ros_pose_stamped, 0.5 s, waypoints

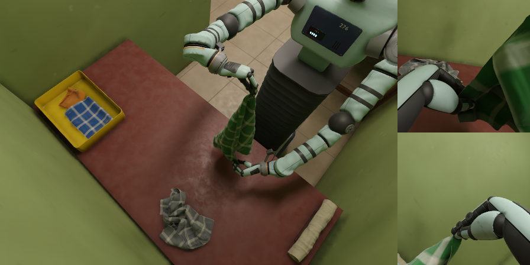R 533 -39 597, -10 63 -77, -12 76 64, 0, tips 12 37 105, 19 37 104, 5 45 108. L 596 29 171, -1 -91 -42, -100 1 0, 0, tips 13 -33 105, 19 -41 105, 4 -39 106. Base. Camera 934 103 1178, -31 -26 -91, -67 74 1
right_pose: {position: {x: 0.5327, y: -0.0389, z: 0.5975}, orientation: {x: 0.074, y: -0.937, z: -0.341, w: 0.026}}
right_gripper: {position: 0.0000}
right_thumb: {thumb_x: 0.0119, thumb_y: 0.0372, thumb_z: 0.1052}
right_index: {index_x: 0.0193, index_y: 0.0374, index_z: 0.1039}
right_middle: {middle_x: 0.0053, middle_y: 0.0445, middle_z: 0.1078}
left_pose: {position: {x: 0.5964, y: 0.0295, z: 0.1709}, orientation: {x: 0.592, y: -0.601, z: 0.378, w: 0.382}}
left_gripper: {position: 0.0000}
left_thumb: {thumb_x: 0.0131, thumb_y: -0.0328, thumb_z: 0.1052}
left_index: {index_x: 0.0191, index_y: -0.0411, index_z: 0.1052}
left_middle: {middle_x: 0.0039, middle_y: -0.0386, middle_z: 0.1057}
base: {forward: 0.0000, left: 0.0000, turn_left: 0.000}

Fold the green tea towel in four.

right_pose: {position: {x: 0.5310, y: -0.0459, z: 0.5955}, orientation: {x: 0.074, y: -0.937, z: -0.340, w: 0.026}}
right_thumb: {thumb_x: 0.0143, thumb_y: 0.0575, thumb_z: 0.0971}
right_index: {index_x: 0.0159, index_y: 0.0287, index_z: 0.0996}
right_middle: {middle_x: 0.0043, middle_y: 0.0327, middle_z: 0.1017}
left_pose: {position: {x: 0.5954, y: 0.0366, z: 0.1729}, orientation: {x: 0.596, y: -0.605, z: 0.372, w: 0.376}}
left_thumb: {thumb_x: 0.0149, thumb_y: -0.0539, thumb_z: 0.0962}
left_index: {index_x: 0.0158, index_y: -0.0276, index_z: 0.0987}
left_middle: {middle_x: 0.0041, middle_y: -0.0325, middle_z: 0.1022}
base: {forward: 0.0000, left: 0.0004, turn_left: 0.000}
